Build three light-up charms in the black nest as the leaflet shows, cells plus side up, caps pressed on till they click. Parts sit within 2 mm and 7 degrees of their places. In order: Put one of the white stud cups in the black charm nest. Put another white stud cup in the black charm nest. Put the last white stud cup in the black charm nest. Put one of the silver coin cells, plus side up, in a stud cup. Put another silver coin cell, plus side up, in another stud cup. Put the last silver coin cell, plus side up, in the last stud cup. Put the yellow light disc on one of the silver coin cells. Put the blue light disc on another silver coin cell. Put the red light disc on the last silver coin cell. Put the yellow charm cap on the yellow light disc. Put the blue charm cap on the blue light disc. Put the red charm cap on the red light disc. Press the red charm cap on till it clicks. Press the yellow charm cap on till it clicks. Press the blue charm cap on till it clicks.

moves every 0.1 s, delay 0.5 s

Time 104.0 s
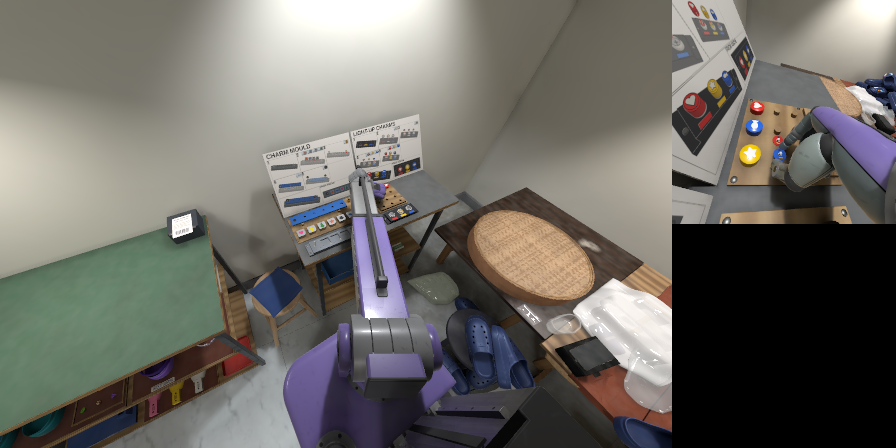C550 R550697461498594534600500507002t515533621i516565623m507535582r492530574l483532566e524646414 E469550

R506484496t500503499i501496499
R514487492
R524491486
R533496481
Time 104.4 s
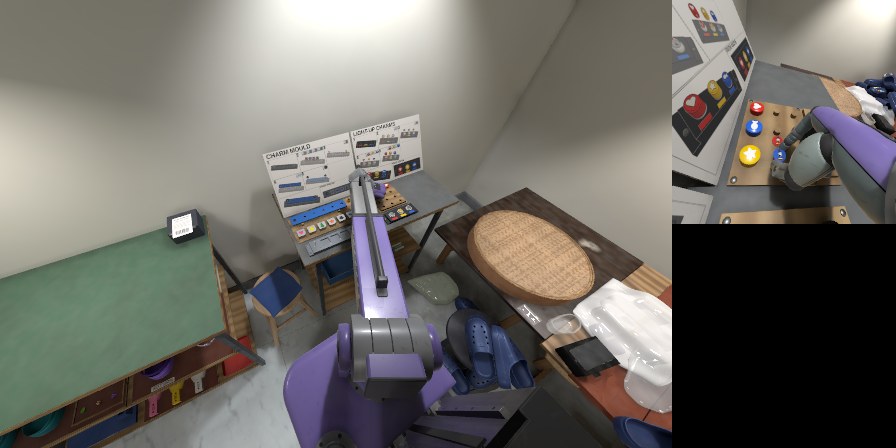C550 R550696461498594534600500507002t515533622i515565623m507534581r492530573l483532565e524645414 E469550

R540498476
R545500473
R547499472
R548499472
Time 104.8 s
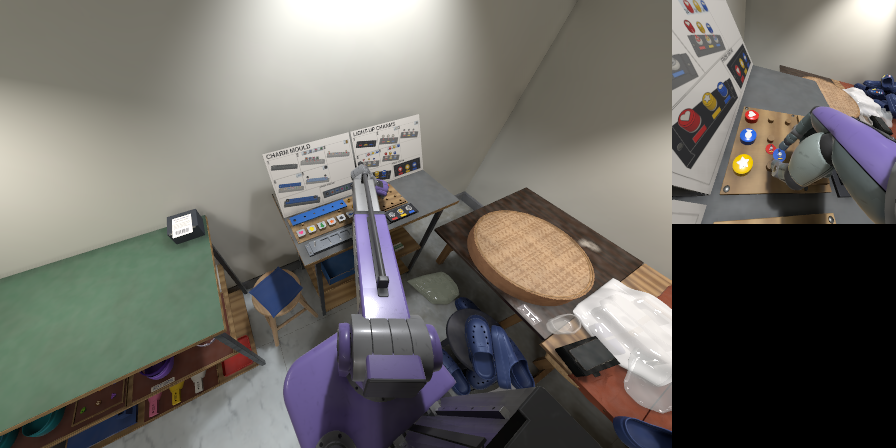C550 R553691459498594534600500507001t515533622i516565622m507534581r492530573l483532565e526641413 E469550

R544499475
R539500477
R529501483
R520502488
